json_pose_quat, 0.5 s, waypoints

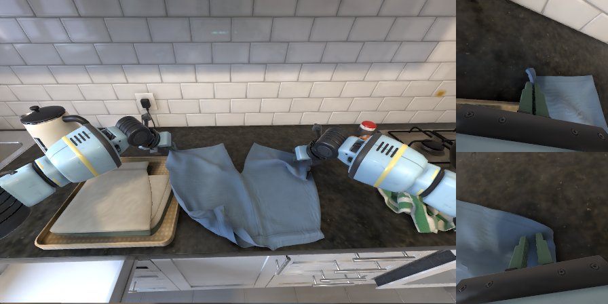R 635 -292 930, 54 6 -84, 10 -100 0, 17. L 668 235 964, 57 -21 -79, -7 -97 21, 3. Base. Head 0 42. Camera 141 0 1413, 74 0 -67, 0 -100 0
{"right": {"position": [0.635, -0.292, 0.930], "rotation": [0.016, -0.958, -0.047, -0.283], "gripper": 0.017}, "left": {"position": [0.668, 0.235, 0.964], "rotation": [0.113, 0.946, 0.001, 0.303], "gripper": 0.003}, "base": [0.000, 0.000, 0.000], "head": [0.001, 0.732]}

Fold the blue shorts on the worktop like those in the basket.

{"right": {"position": [0.642, -0.296, 0.925]}, "left": {"position": [0.672, 0.233, 0.964], "rotation": [0.113, 0.946, 0.002, 0.303], "gripper": 0.000}}
